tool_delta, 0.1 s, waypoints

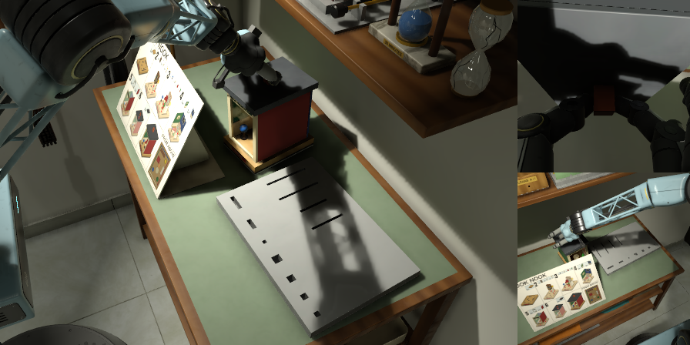R 28 721 1059, 50 74 44, -62 -5 78, 17, tips 0 -22 175, 30 98 175, 0 19 178, -30 95 176. Base. Camera 973, 0 71 70, 100 0 0

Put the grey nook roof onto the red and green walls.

R507499507500499500485t500518492i500500500m500469485r500500500 B500500500
